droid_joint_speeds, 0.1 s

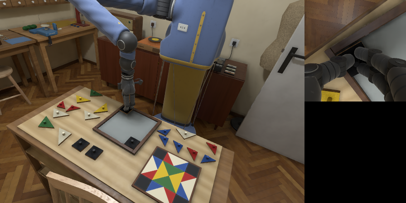R joints 103 39 -118 122 -69 -2 123, 622 -188 56, 0 0 -100, 69 72 0, 1, tips 0 -13 176, 15 8 178, -15 14 178. Torso joints 686. Base. Camera 1279 177 663, -76 -25 -60, -38 92 9

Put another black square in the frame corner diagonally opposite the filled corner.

[-0.04, 0.01, -0.01, 0.00, 0.01, -0.04, -0.01, 1.00, 0.000, 0.000, 0.000, 0.000, 0.000, 0.000, 0.000, 0.000, 0.000, 0.000, 0.000, 0.000, 0.00]
